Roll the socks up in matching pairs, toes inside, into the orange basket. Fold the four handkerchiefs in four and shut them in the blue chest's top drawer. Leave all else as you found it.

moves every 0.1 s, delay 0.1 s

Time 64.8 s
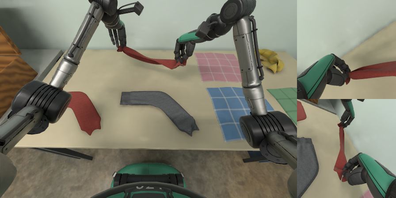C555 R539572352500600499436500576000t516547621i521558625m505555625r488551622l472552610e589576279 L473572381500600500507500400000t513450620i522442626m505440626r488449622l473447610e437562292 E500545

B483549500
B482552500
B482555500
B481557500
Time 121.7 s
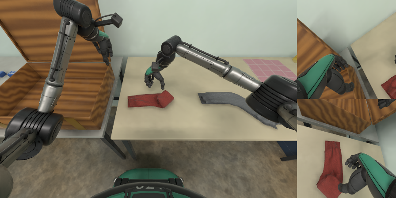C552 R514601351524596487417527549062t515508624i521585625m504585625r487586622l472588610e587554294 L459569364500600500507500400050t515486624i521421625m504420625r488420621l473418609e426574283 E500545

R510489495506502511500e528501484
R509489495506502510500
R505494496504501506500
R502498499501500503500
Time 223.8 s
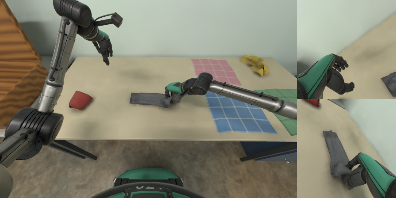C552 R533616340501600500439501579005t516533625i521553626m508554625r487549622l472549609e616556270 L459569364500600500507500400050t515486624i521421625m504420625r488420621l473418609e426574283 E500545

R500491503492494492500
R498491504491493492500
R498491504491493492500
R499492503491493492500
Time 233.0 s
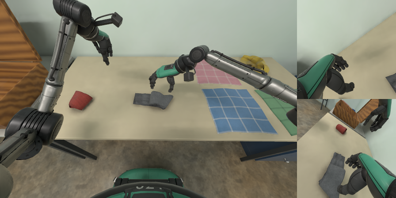C552 R519598343495600502404494528070t515505625i521590626m504590625r488589622l472591608e607555281 L459569364500600500507500400050t515486624i521421625m504420625r488420621l473418609e426574283 E500545

R494510502502494511500t501511499i500496500m500496499
R495510501502495511500t500498500i500499500m500500499l501498501
R495510502503495510500t500495500m500501500
R495511502503495509500i500501500l500500501
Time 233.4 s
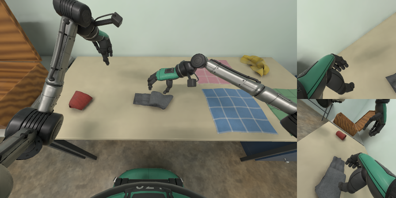C552 R516601344481598503404480520060t515512624i521588625m504586625r488589622l472591608e606561278 L459569364500600500507500400050t515486624i521421625m504420625r488420621l473418609e426574283 E500545

R496514501501496506500
R498518499
R500520499
R500519499
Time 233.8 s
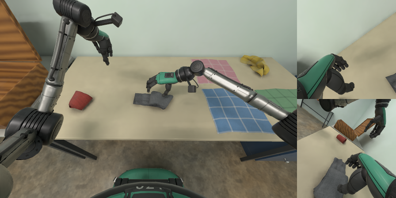C552 R514608344470595503406469513068t515505625i521589625m504588625r488589622l473589609e604566277 L459569364500600500507500400050t515486624i521421625m504420625r488420621l473418609e426574283 E500545

R500512500
hold
hold
hold
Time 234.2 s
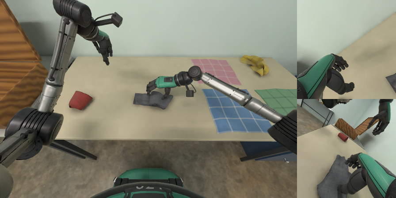C552 R514613344470595503406469513068t515505625i521589625m504588625r488589622l473589609e603568277 L459569364500600500507500400050t515486624i521421625m504420625r488420621l473418609e426574283 E500545

hold
R500501499
R500503500
R500504500
R500504500501500500500
R500504499
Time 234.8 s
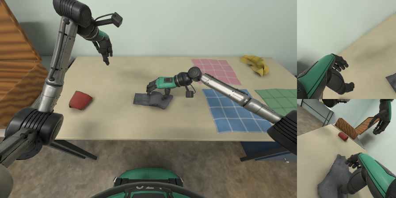C552 R514614344470595504406469513068t515505625i521589625m504588625r488589622l473589609e603568276 L459569364500600500507500400050t515486624i521421625m504420625r488420621l473418609e426574283 E500545

R501504499
R501504500
R500504500
R500504500
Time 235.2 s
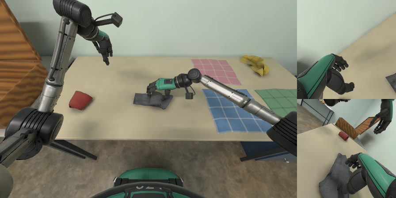C552 R514616344470595504406469513068t515506625i521589625m504588625r488589622l473589609e602569276 L459569364500600500507500400050t515486624i521421625m504420625r488420621l473418609e426574283 E500545

R500504500
R500500500
hold
Rt499498500
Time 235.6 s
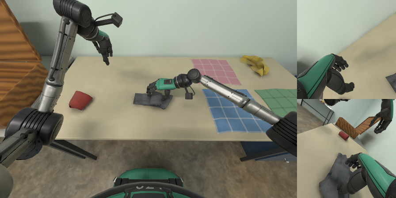C552 R514616345470595504406470513067t516506625i521589625m504588625r488589622l473589609e602569276 L459569364500600500507500400050t515486624i521421625m504420625r488420621l473418609e426574284 E500545

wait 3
Rm500499500r500499500
Rt499504500i500495500m500495500r500495500l500497500
Rt500504500l500497500
Rt500504500i500495500m500495500r500495500l500498500
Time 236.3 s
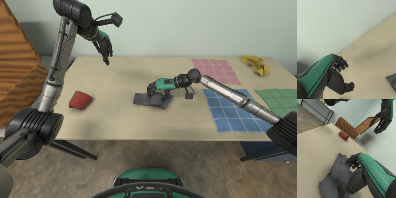C552 R514616345470595504406470513066t515506625i521587625m504587625r488587622l473588610e602569276 L459569364500600500507500400050t515486624i521421625m504420625r488420621l473418609e426574283 E500545

Rt500504500i500495500m500495500r500495500l499502499
Rt500504500i500495500m500495500r500495500l499503498
Rt500504500i500495500m500495500r500495500l499506498
Rt500504500i500495500m500495500r500495500l499508498
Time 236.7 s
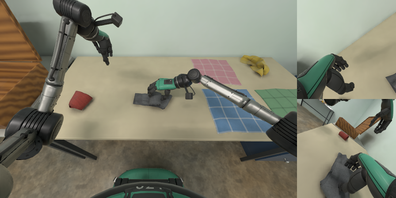C552 R514616344470595504406470513054t515511624i521580625m504580625r488580622l474582611e602569276 L459569364500600500507500400050t515486624i521421625m504420625r488420621l473418609e426574283 E500545

Rt500504500i500495500m500495500r500495500
Rt500504500i500495500m500495500r500495500
Rt500505500i500495500m500495500r500495500
Rt500505500i500495500m500495500r500495500
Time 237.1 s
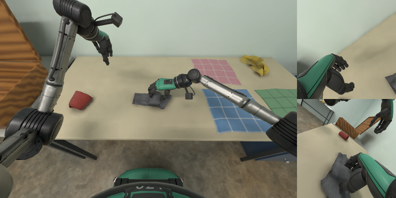C552 R514616344470595504406470513044t515515624i521574625m504574625r488574622l473590609e602569276 L459569364500600500507500400050t515486624i521421625m504420625r488420621l473418609e426574283 E500545

Rt500505500i500495500m500495500r500495500
Rt500505500i500495500m500495500r500495500
Rt500505500i500495500m500495500r500495500
Rt500505500i500495500m500495500r500495500
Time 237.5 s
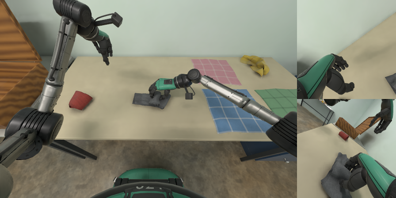C552 R514616344470595504406469513031t515521625i521567625m504567625r488567622l472590609e602569276 L459569364500600500507500400050t515486624i521421625m504420625r488420621l473418609e426574283 E500545

Rt500505500i500494500m500495500r500495500
Rt500505500i500494500m500495500r500495500
Rt500505500i500494500m500495500r500495500
Rt500506500i500494500m500495500r500495500
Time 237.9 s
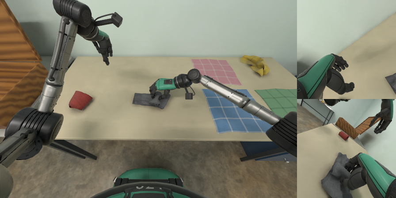C552 R514616344470595504406469513019t515526625i521560626m504560625r488561622l472590609e602569276 L459569364500600500507500400050t515486624i521421625m504420625r488420621l473418609e426574283 E500545

Rt500506500i500493500m500495500r500495500
Rt500506500i500493500m500494500r500495500
Rt500507499i500492498m500494499r500495500
Rt500509499i500491498m500493499r500495500
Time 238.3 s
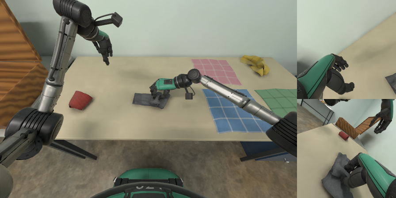C552 R514616344470595504406469513011t515529626i521555627m504555626r488554622l472590609e602569276 L459569364500600500507500400050t515486624i521421625m504420625r488420621l473418609e426574283 E500545

Rt500505499m500493499r500494500
Ri500497499m500493499r500495500
Rt501518495i499491497m501495497
Rt504536486i498483492m501491494l500499500
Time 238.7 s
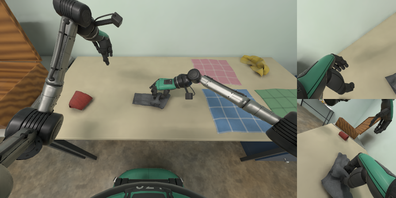C552 R514616344470595504406469513009t515528626i522552626m503551627r488548622l472590609e602569276 L459569364500600500507500400050t515486624i521421625m504420625r488420621l473418609e426574283 E500545

Rt506549475i497474487m501487492l500498501
Rt507549473i498473486m501485492r500499499l500498501
Rl500498501
Rl500499500
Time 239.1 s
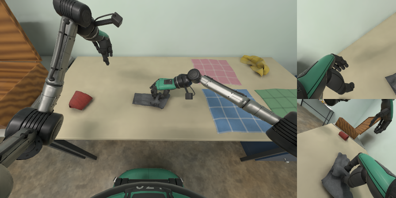C552 R514616344470595504406469513006t515532625i521552626m508553627r487549622l472588610e602569276 L459569364500600500507500400050t515486624i521421625m504420625r488420621l473418609e426574283 E500545

Rm497485491
Rt506548473i497472486
Rm498484491l501499500
Ri497472485
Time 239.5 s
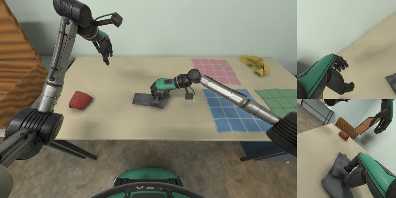C552 R514616344470595504406469513005t515532625i521552626m505553627r487549622l472587610e602569276 L459569364500600500507500400050t515486624i521421625m504420625r488420621l473418609e426574283 E500545

Rm500483491l500498500
R500501500
hold
Rl500499500
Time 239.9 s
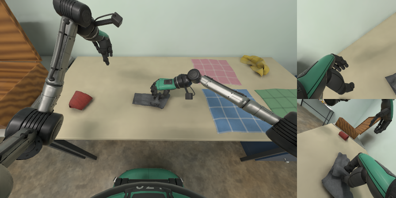C552 R514616344470595504406469513005t515532625i521552626m504553627r487549622l472585610e602569276 L459569364500600500507500400050t515486624i521421625m504420625r488420621l473418609e426574283 E500545

Rt507549472i497472485
Rl500499500
Rl500499500
hold
Rl500499500
hold
hold
Rl500499500
hold
R500501499
Rl500499500
hold
R500500500
hold
Rl500499500
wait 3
R502498500499501495500
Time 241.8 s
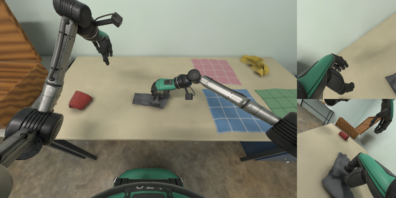C552 R514617344470595504406469513005t514532625i521552626m503553627r487549622l472580610e602570276 L459569364500600500507500400050t515486624i521421625m504420625r488420621l473418609e426574283 E500545

R503495499498501490500l500499500
R504493499498501487500
R504493499498501486500
R504493500498501486500
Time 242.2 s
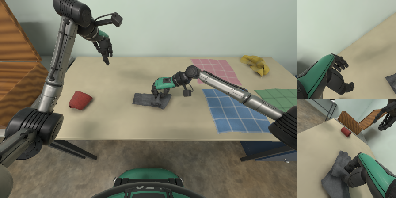C552 R516615344484599502403483515005t514532625i521552626m503553627r487549622l472579610e603566278 L459569364500600500507500400050t515486624i521421625m504420625r488420621l473418609e426574283 E500545

R504493500498501486500
R503494499497501487500
R503494499497501487500
R503495499498501487500i497472485
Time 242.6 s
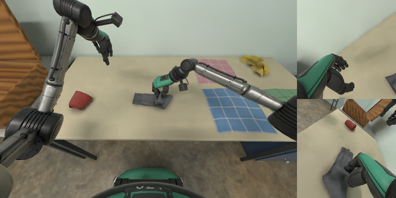C552 R518613344503600499402503517005t514532625i521551626m503552627r487548622l472579610e601561283 L459569364500600500507500400050t515486624i521421625m504420625r488420621l473418609e426574283 E500545

R503496499498501487500
R503496499497501488500
R504497500497501488500
R503497500498500488500
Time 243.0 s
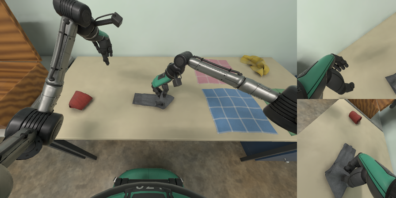C552 R521612343519598496404520518005t514532625i521551626m503552626r487548622l472579610e597557287 L459569364500600500507500400050t515486624i521421625m504420625r488420621l473418609e426574283 E500545

R503497499498500488500
R503497499498501489500
R504498499497501488500e488490510
R504497499497501488500e487489510
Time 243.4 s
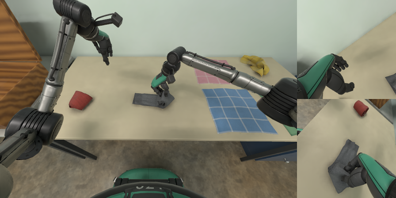C552 R523610343537593492409538518004t514531625i521550626m503551626r487548622l472579610e593554291 L459569364500600500507500400050t515486624i521421625m504420625r488420621l473418609e426574283 E500545

R504497500498500488500
R503498499498500488500
R503498499497501488500
R503498499497501488500
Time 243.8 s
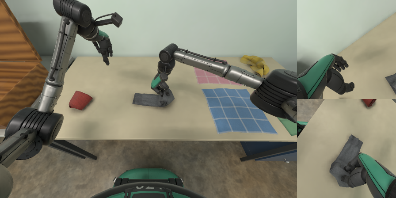C552 R525609343553584489418554517004t514531625i521550626m503551626r487548622l472579610e587550295 L459569364500600500507500400050t515486624i521421625m504420625r488420621l473418609e426574283 E500545

R502499500497501488500
R501501500497501487500
R501500500497501487500
R502501499497500488500
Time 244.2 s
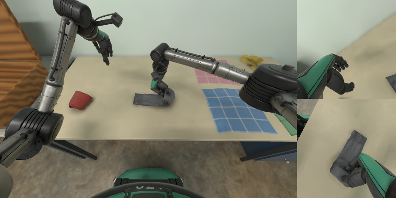C552 R527609343567573484429568516004t514532625i521550626m503551626r487548622l472579610e579549298 L459569364500600500507500400050t515486624i521421625m504420625r488420621l473418609e426574283 E500545

R502501499497500488500
R502501500497501487500
R501500500498501487500
R501500500497501487500
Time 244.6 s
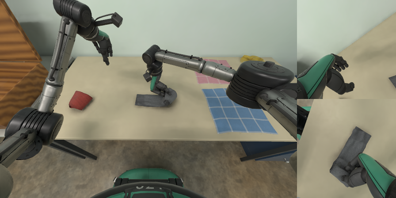C552 R528609342578559480443581514003t514532625i521550626m503551626r487548622l472579610e570548300 L459569364500600500507500400050t515486624i521421625m504420625r488420621l473418609e426574283 E500545

R502501500497500488500m502485492
R501504499497500488500
R499507499497500488500
R497508500497500487500
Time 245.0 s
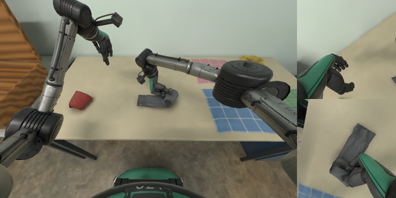C552 R529609342586545478456589511003t514533625i521550626m504551626r488548622l472579610e561548301 L459569364500600500507500400050t515486624i521421625m504420625r488420621l473418609e426574283 E500545

R497507500497499487500
R497507500497499488500
R498507500497500489500
R499504499498500493500
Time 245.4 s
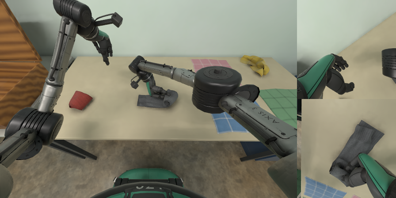C552 R528612342594526476475597506002t513533625i521550626m504551626r488548622l472579610e546551298 L459569364500600500507500400050t515486624i521421625m504420625r488420621l473418609e426574283 E500545

R499501499500499497500
hold
hold
R497500500501500502500
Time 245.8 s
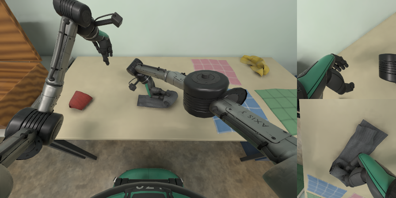C552 R528613342595521476480598505002t513534625i521550626m504551627r488548622l472579610e539552296 L459569364500600500507500400050t515486624i521421625m504420625r488420621l473418609e426574283 E500545

R493499501501499505500
R492499501501499506500
R492500501501499506500
R492500501501499506500
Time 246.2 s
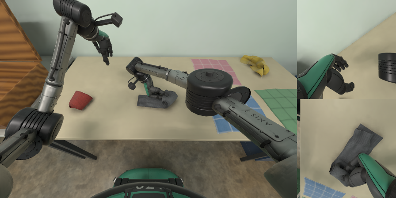C552 R526613343594527477474596506002t513534625i521551626m504552627r488548622l472579610e541552297 L459569364500600500507500400050t515486624i521421625m504420625r488420621l473418609e426574283 E500545

R492500501502499506500
hold
hold
hold
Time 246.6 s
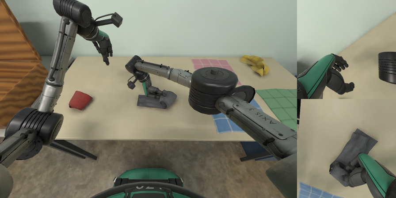C552 R523613343592534479467594508002t513534625i521551626m504552627r488548622l472579610e543551298 L459569364500600500507500400050t515486624i521421625m504420625r488420621l473418609e426574283 E500545

Rt508547474
R500499500500501502500t507542478i497477488m501487492r500502500l500498500
R500499500500501503500t504522491i499493496m501499496r499509501l500495500
R500499500501500503500t502500498i500511499m499513499r500516500l500492500
R500499499501500503500t501492499i499516500m498513499r500517500l500493500
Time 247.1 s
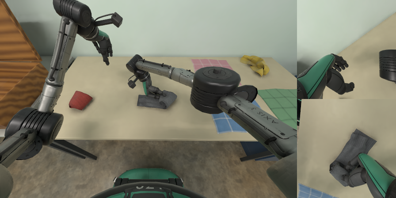C552 R523613343591536479465593508003t514534625i522552626m506554626r487551622l472577610e545551298 L459569364500600500507500400050t515486624i521421625m504420625r488420621l473418609e426574283 E500545

R500499499500500503500t501489500i499514498m499512499
R500499500500500503500t500491501m500506500
R500499500501500503500t500497501i500502500m500502500
R500498500501500504500i500499501m500499500
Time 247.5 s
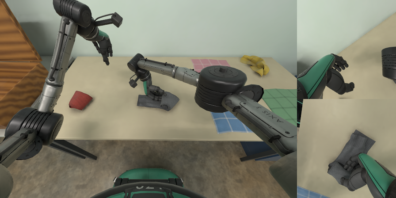C552 R522613343589540479461591509028t515526624i521569624m504568625r487567622l472570610e548551299 L459569364500600500507500400050t515486624i521421625m504420625r488420621l473418609e426574283 E500545

R500499500501500504500t500501500i500498501
R500499500501501504500t500498500i500501500m500502500r500503500l501503500
R497499500501501506500
R494498501502500508500
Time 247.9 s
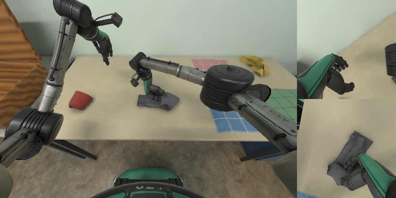C552 R522613343586547479455588511029t515525624i521569625m504569625r487569622l472571610e552550300 L459569364500600500507500400050t515486624i521421625m504420625r488420621l473418609e426574283 E500545

R492498500502500509500
R492498500502500510500
R492498500502500510500
R493497501503500510500t500498500i500503500m500502500r500502500l500502500
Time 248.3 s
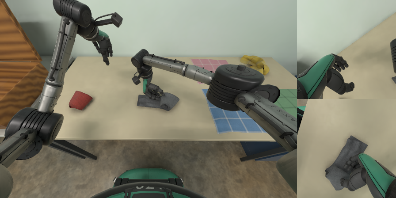C552 R519613343580557481444582513031t515524625i521570625m504570625r487571622l473573610e558550300 L459569364500600500507500400050t515486624i521421625m504420625r488420621l473418609e426574283 E500545

R494494501503501512500t500494500i500506500m500506500r500506500l500506500
R495490501503501513500
R496488500503501514500
R497488500503501514500
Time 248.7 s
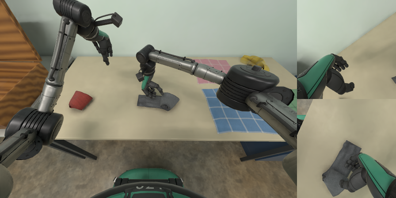C552 R515610344567572484430569517042t515518625i521575625m504576625r487576622l473578610e565551300 L459569364500600500507500400050t515486624i521421625m504420625r488420621l473418609e426574283 E500545

R497487500504501514500
R498488500504501514500t500498500i500502500m500502500r500502500l500502500
R503489499503502514500t500493500i500507500m500507500r500507500l500507500
R509490499503502514500t500488500i500512500m500512500r500512500l500510500
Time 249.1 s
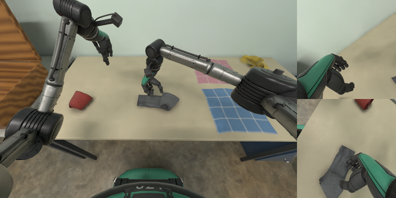C552 R514606344550585487417552521045t515517625i521577625m504577625r487578622l473580610e576551298 L459569364500600500507500400050t515486624i521421625m504420625r488420621l473418609e426574283 E500545

R512490498504502514500
R513490498504502514500
R513491498504502514500l500502499
R513490498505502514500
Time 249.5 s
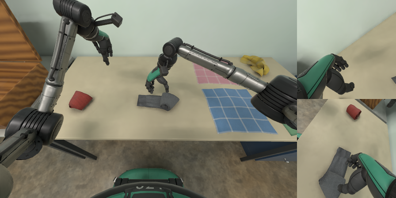C552 R518602344531595491409532526067t515506625i521588625m504588625r487589622l473589609e589554293 L459569364500600500507500400050t515486624i521421625m504420625r488420621l473418609e426574283 E500545

R513490498504502515500
R513491498504502515500l500501500
R513491498504502514500
R512492498504502513500
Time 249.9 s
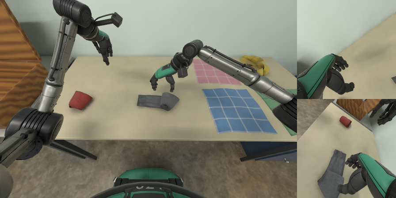C552 R522598343513599496405513529068t515505625i521588625m504588625r487589622l472591608e602556285 L459569364500600500507500400050t515486624i521421625m504420625r488420621l473418609e426574283 E500545

R507495499502501509500
hold
R500500500500500500500
hold
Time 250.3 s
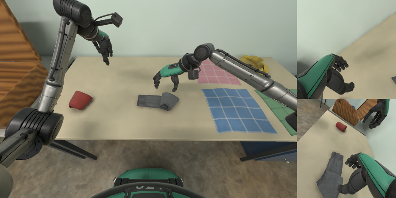C552 R524596343499600500405499531068t515505624i521588625m504588625r487589622l472591609e607558279 L459569364500600500507500400050t515486624i521421625m504420625r488420621l473418609e426574283 E500545

R500499500
R500499500
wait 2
R499501500
hold
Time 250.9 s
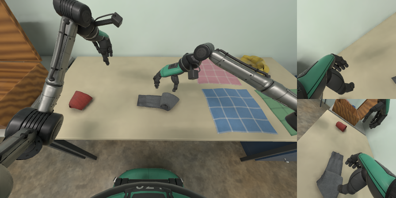C552 R525596343500600500405500531068t515505624i521588625m504588625r487589622l472591609e607557279 L459569364500600500507500400050t515486624i521421625m504420625r488420621l473418609e426574283 E500545

hold
hold
R506505497502501505500t500494500i500506500m500506500r500506500l500505498
R512511494503502509500i500507500
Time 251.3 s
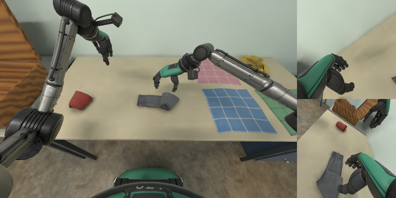C552 R524597343500600500405500531068t515505624i521588625m504588625r487589622l472591609e607558279 L459569364500600500507500400050t515486624i521421625m504420625r488420621l473418609e426574283 E500545

R516515492504502511500i500505500m500505500
R516514493504501511500
R515515493504501511500
R514516494504501511500
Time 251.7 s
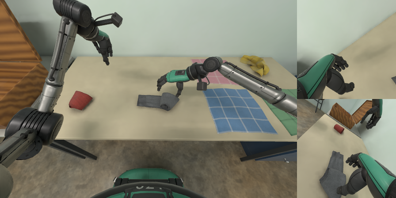C552 R529602340485599505407485533080t515500625i521595625m504595625r487595622l472596607e614560269 L459569364500600500507500400050t515486624i521421625m504420625r488420621l473418609e426574283 E500545

R509519496503501507500
R504522498
R500523499
R499522500
